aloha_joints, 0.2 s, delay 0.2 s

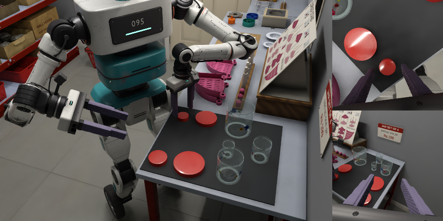R joints 9 44 15 121 -83 80 -35, 444 -213 260, 42 79 -44, 88 -47 0, 71. L joints 54 37 -80 138 -118 102 104, 253 116 49, 0 0 -100, 15 -99 0, 71. Torso joints 382. Base. Camera 1070 -412 814, -69 38 -62, 51 86 -4
[0.947, 0.645, -1.391, 2.407, -2.063, 1.782, 1.808, 0.56, 0.153, 0.774, 0.270, 2.107, -1.446, 1.389, -0.607, 0.55, 0.382, 0.000, 0.000, 0.000]

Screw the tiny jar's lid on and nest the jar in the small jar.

[0.935, 0.659, -1.462, 2.374, -2.129, 1.719, 1.791, 0.24, 0.154, 0.775, 0.270, 2.107, -1.445, 1.390, -0.606, 0.55, 0.381, 0.000, 0.000, 0.000]
